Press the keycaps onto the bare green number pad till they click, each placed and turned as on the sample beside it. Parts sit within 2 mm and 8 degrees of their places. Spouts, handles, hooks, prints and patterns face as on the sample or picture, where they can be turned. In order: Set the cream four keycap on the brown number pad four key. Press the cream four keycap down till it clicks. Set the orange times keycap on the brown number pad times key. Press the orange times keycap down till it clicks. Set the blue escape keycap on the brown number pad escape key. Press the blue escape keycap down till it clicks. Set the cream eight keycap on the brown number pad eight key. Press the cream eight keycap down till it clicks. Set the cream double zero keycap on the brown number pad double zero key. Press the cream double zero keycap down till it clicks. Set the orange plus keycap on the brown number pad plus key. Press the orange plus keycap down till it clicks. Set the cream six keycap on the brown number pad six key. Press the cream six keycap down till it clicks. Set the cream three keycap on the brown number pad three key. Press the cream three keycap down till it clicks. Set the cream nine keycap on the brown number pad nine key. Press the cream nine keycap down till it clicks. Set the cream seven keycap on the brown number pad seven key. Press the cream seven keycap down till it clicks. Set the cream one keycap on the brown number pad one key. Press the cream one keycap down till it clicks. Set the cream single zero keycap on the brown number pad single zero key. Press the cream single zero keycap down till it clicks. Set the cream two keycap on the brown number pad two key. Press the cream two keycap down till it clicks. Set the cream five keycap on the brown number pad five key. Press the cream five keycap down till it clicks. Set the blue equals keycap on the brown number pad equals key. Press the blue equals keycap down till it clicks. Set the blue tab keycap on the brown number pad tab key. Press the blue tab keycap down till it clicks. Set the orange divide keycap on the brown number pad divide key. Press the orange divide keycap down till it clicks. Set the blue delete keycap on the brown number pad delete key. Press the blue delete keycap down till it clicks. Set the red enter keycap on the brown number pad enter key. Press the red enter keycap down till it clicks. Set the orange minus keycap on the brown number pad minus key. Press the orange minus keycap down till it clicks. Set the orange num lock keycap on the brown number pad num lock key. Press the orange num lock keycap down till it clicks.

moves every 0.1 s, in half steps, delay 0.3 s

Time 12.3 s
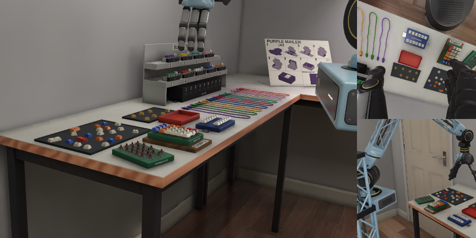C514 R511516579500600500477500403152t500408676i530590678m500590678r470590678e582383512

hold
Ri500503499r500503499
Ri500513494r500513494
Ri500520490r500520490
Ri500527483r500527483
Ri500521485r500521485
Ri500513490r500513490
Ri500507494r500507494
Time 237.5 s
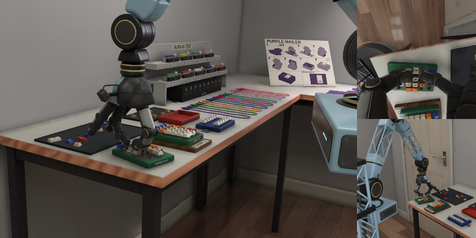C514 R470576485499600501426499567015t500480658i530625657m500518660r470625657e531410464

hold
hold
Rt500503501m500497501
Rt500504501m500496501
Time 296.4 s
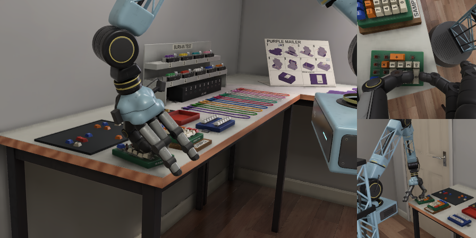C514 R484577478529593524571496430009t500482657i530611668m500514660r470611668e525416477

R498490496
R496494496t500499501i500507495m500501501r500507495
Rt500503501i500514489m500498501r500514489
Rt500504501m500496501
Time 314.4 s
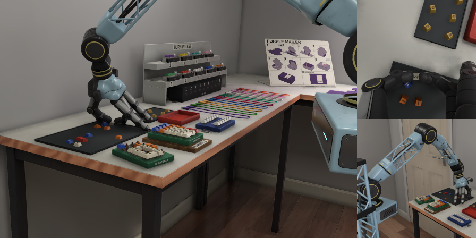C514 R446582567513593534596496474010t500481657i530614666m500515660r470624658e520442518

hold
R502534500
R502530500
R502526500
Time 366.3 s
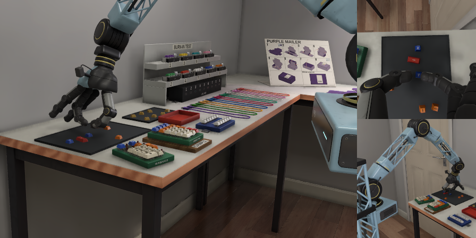C514 R433576528480593468418502557017t500479658i530624657m500519660r470625657e519434506

hold
hold
hold
hold
R498506500
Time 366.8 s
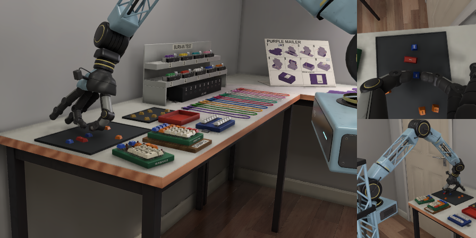C514 R433578528479593469419502559017t500479658i530624657m500519660r470625657e519434506

R498514500
R498522500
R498526500500502500500
R498520498
R500512498
hold
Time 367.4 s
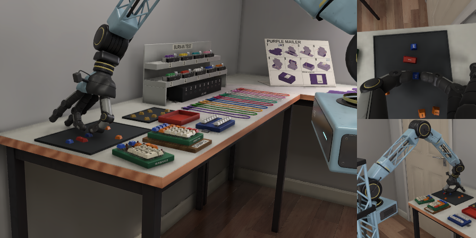C514 R432581528479593469419502559017t500479658i530624657m500519660r470625657e518437507

hold
R500506500t500502500m500499500
Rt500506500m500495500
hold
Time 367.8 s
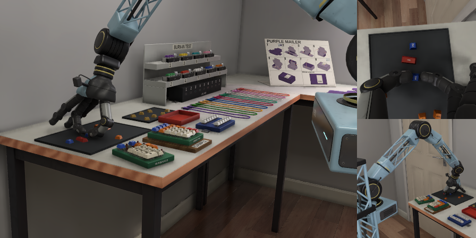C514 R432582528478593470420500560017t500479657i530624657m500519660r470627655e518436507

R500506500m500495500
Rt500499500m500499500
R500508500t500500499i500498502m500497498r500495504
Ri500496504r500494506
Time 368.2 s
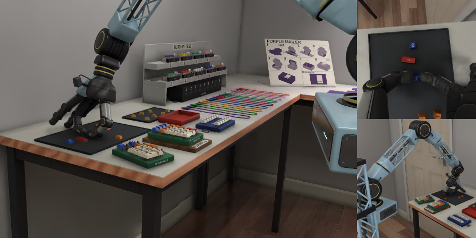C514 R432582528478593470420500560011t500483658i530624657m500516660r470627655e518436507

Ri500495504m500497499r500493507
Rt500501500i500493505
R502512498i500493505r500492507
R502518498
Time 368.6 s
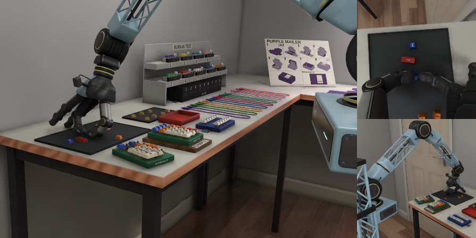C514 R432583528478593471420500560011t500482657i530622659m500516660r470626655e518437507

R502526498e484522503
R502532498i500497502r500493506
R502532498
Ri500498502
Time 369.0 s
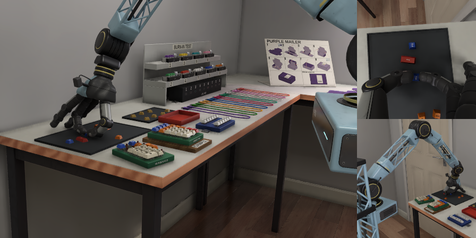C514 R432583528477593471420498560011t500481657i530615664m500516660r470625657e518436507

R502528498
R502524498
R502520498
R502518498
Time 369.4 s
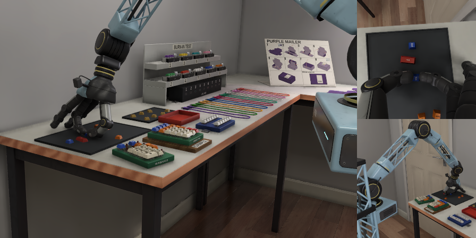C514 R432583528476593472420498560011t500481656i530613666m500516659r470624657e517436506

R504514498
R504512498
R502510498
R502506498
R502504498
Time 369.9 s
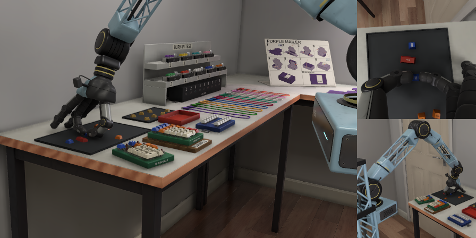C514 R432583528477593472420498560011t500481657i530612667m500516659r470624657e517436506

R504500498
R504498496
R504494496
R502490498
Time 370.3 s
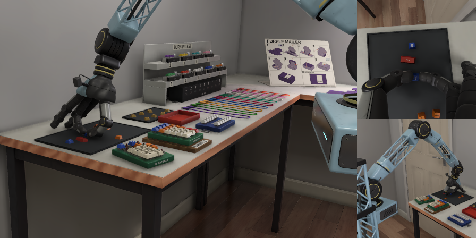C514 R432582528477593471420499560011t500481658i530612667m500515660r470623658e517436506

R502484500
R502486500
R500488500
hold
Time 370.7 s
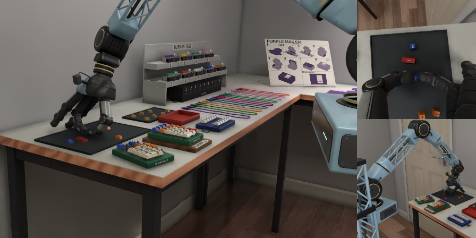C514 R432580528478593470420500560011t500481658i530612667m500515660r470617664e518435506

hold
hold
R500504500502500502500
R502510500506500504500
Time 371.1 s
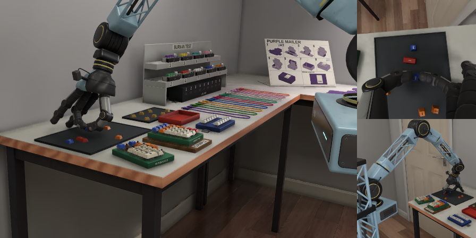C514 R432578528479593469420502559011t500481658i530612667m500515660r470614666e518435505

R502518498508500505500
R502522498510500505500
R500518500508500505500
R500510500506500502500
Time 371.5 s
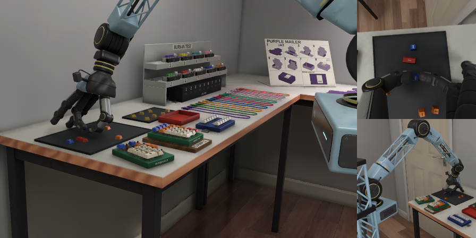C514 R432580528477593472420498559011t500481658i530612667m500515660r470614666e518434505

R500506500502500500500t500503499
hold
hold
hold
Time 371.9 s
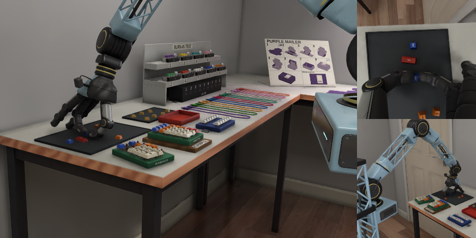C514 R432582528475594477420493559011t500481658i530612667m500515660r470615665e519434504

Rt500501499m500499499r500502499
Rt500499500m500499500r500501500
Rm500501500
Rr500498501
